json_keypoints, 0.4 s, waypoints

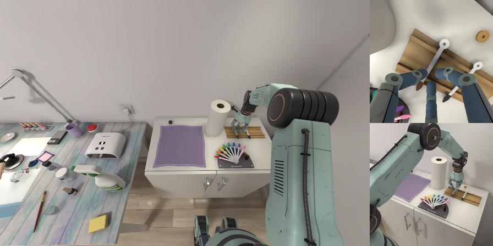R 579 -105 47, 0 -1 -100, 8 -100 1, 17, tips 0 -17 147, 14 8 146, -15 9 147. Base. Camera 52 215 697, 65 4 -76, 6 -100 0
{"arm": {"points": [579.7, -103.9, 166.8, 577.9, -86.0, 46.7, 581.0, -123.1, 46.9], "thumb": [0.0, -16.7, 146.8], "index": [14.2, 7.9, 146.4], "middle": [-14.6, 8.6, 146.8]}, "base": [0.0, 0.0, 0.000]}

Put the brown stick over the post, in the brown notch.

{"arm": {"points": [586.5, -104.5, 160.2, 586.1, -86.7, 40.1, 588.4, -123.9, 40.4], "index": [14.1, 7.8, 146.4], "middle": [-14.1, 9.3, 147.0]}, "base": [-0.1, -0.2, 0.000]}
